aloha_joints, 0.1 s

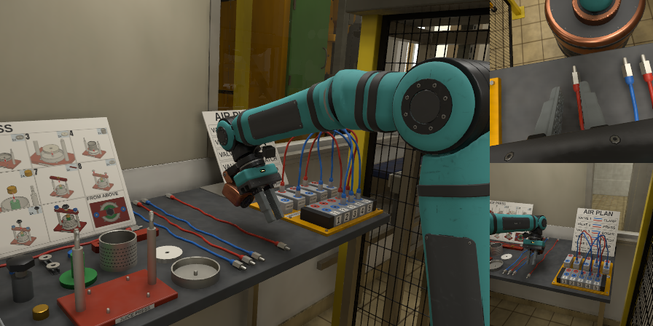R joints 19 9 98 -9 108 -15, 568 -209 73, -59 4 -81, 7 100 0, 22. Base. Camera 70 540 402, 60 -76 -22, -78 -63 4
[0.329, 0.149, 1.714, -0.160, 1.883, -0.259, 0.20, 0.000, 0.000, 0.000]

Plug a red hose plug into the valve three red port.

[0.327, 0.142, 1.755, -0.152, 1.852, -0.244, 0.20, 0.000, 0.000, 0.000]
